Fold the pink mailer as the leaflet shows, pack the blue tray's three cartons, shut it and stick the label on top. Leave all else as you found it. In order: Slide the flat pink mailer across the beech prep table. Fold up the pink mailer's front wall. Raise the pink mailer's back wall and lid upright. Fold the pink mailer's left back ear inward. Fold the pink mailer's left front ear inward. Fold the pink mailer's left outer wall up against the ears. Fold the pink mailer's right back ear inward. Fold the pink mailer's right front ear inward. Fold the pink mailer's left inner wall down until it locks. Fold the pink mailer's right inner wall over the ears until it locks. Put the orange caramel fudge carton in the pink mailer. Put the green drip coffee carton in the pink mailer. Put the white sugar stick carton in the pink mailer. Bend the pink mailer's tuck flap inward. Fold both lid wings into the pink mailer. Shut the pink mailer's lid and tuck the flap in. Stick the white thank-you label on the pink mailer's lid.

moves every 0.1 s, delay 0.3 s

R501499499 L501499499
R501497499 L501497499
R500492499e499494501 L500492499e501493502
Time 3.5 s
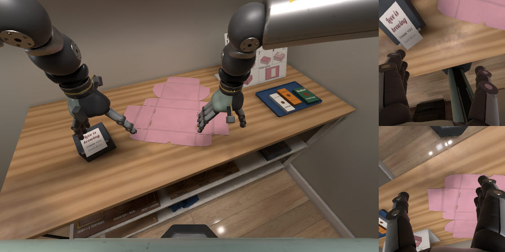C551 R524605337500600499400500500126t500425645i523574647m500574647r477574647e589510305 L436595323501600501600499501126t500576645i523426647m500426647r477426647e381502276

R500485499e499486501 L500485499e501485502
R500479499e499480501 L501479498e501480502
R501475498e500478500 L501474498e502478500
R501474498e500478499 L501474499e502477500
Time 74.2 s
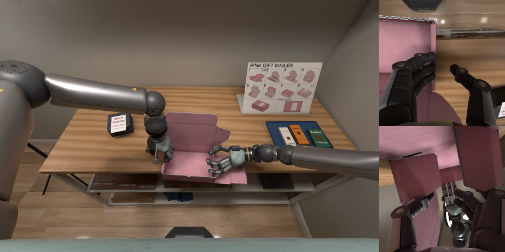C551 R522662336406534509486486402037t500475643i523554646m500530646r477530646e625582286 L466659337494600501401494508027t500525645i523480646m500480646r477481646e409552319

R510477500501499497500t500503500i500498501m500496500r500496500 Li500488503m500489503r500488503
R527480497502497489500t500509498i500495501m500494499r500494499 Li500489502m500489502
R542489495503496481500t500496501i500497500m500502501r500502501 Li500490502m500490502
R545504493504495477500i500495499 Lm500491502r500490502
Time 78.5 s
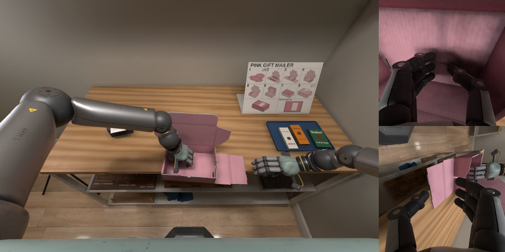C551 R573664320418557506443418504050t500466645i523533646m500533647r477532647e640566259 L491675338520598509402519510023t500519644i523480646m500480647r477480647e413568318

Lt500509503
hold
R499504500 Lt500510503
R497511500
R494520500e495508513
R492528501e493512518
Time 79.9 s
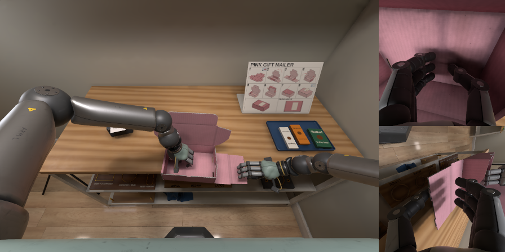C551 R559677321418557506443418504050t500466645i523533646m500533647r477532647e635574269 L491675338520598509402519510024t500521645i523480646m500480647r477480647e413568318

R487452510501500511500 Lt500512503
R479452515501500514500 Lt500512503
R468456517501500516500
R459463516501500516500e493507515 Lt500511503
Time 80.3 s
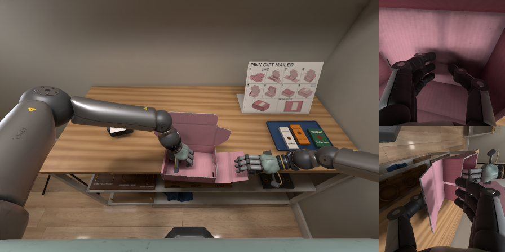C551 R554661323414551507449414504051t500465645i523533646m500533647r477532647e637570266 L491675338520598509402519510024t500521645i523480646m500480647r477480647e413568319

R457473512501500514500
R463484507501500510500
R483495502500500503500t500502500
R510502499500500495500
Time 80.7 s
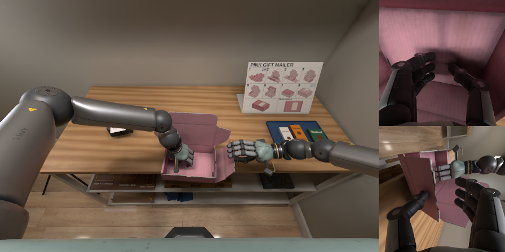C551 R540644330405531507469405502051t500464645i523533646m500533647r477532647e637570267 L491675338520597509402519510025t500522645i523480646m500480647r477480647e413568318

R535511497500500489500 Lt500511503
R551518495499500485500
R559523495499500484500
R558526495499500485500
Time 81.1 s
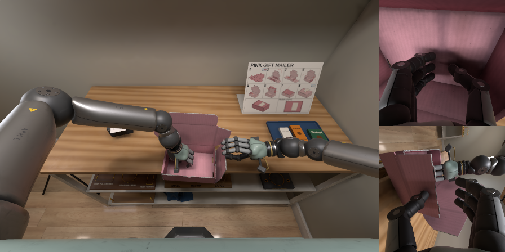C551 R537643330405531507469405502050t500466645i523533646m500533647r477532647e636572269 L491675338520597509402520510024t500521644i523480646m500480647r477480647e413568318

R551531496498500485500t500499500 Lt500510504
R536537497498500485500
R519538498499500487500e496505513 Lt500509504
R505534499499500490500e494506515
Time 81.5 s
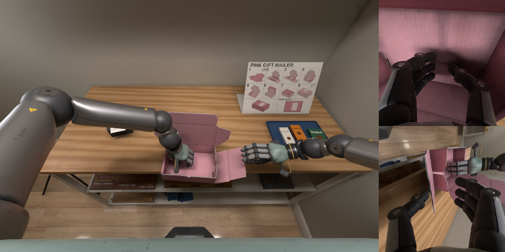C551 R562654329414551507449414503050t500466645i523533646m500533647r477532647e639566263 L491675338520597509402519510025t500522644i523480646m500480647r477480647e413568318

R489522502500500494500
R473509502500500497500
R459497503500500500500 Lt500510503
R448487504500500504500
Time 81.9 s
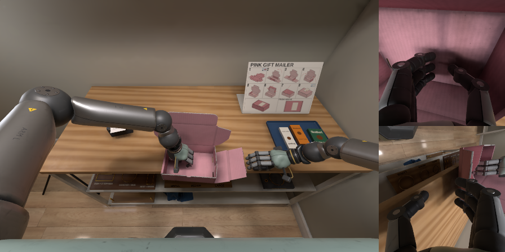C551 R569669328424564506436423505050t500465645i523533646m500533647r477532647e637567267 L491675338520598509402519510024t500521645i523480646m500480647r477480647e413568318

R444482504500500505500
R443478504501500505500e492504515
R448480504501500504500e491504517
R456487503e490506517
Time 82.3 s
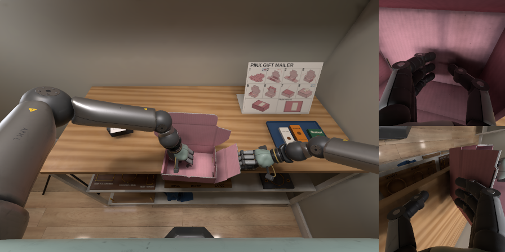C551 R551667330422562505438422505050t500465645i523533646m500533647r477532647e635571272 L491675338520598509402519510024t500521644i523480646m500480647r477480647e413568318

R469494502e492506512
R480498501r500503500e493504510
R489501500
hold
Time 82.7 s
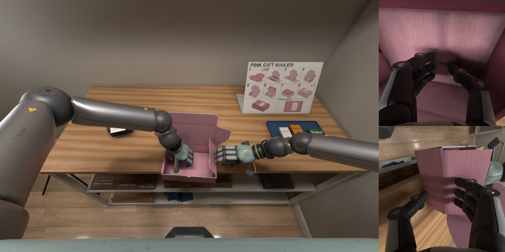C551 R531660331419559506441419504049t500465645i523532646m500532646r477531647e631572278 L491675338520598509402519510024t500521644i523480646m500480647r477480647e413568318

Ri500501501
hold
Rm500502500r500499500
R500504500500500500500t500501500i500499500m500499500
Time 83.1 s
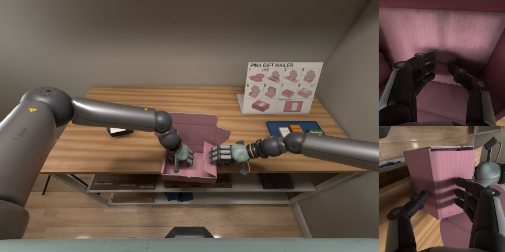C551 R527660331419559506442419504049t500465645i523532646m500532647r477533647e630574281 L491675338520598509402519510024t500521644i523480646m500480647r477480647e413568318

R501509500500500501500t500505500i500498500m500497500r500498500
R501512499t500509498i500495499m500494499r500496499
R501513499t500515497i500491499m500491499r500492499
R502513500t500514496i500490498m500490498r500491498
R501512499500500497500t500509498i500492499m500492499r500494499 Lt500509503
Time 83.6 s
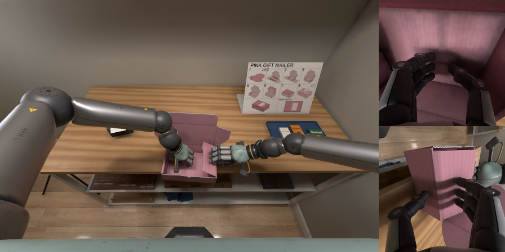C551 R527662331418557506443418504048t500467645i523533647m500533647r477532647e629575281 L491675338520597509402520510024t500521644i523480646m500480647r477480647e413568318

R499511499499500490500t500502501
R495510500498500480500t500496502i500496500m500496500r500497500
R493510500497500472500i500496500
R493509500497500468500
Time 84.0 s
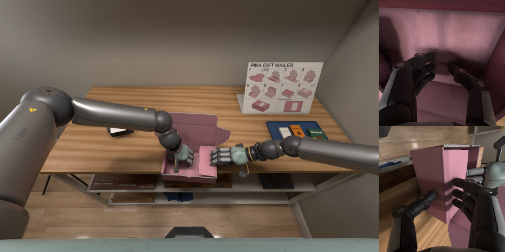C551 R528666331420559506441420504029t500481641i523528646m500528646r477527646e628577282 L491675338520597509402519510024t500521644i523480646m500480647r477480647e413568318

R494510500497500466500i500498500m500498500r500499500e461489548
R495510500498500467500e449489552
R496510500498500469500t500503500i500497500m500497500r500498500e442488550
R498509501498500471500t500504499r500497500e435492545
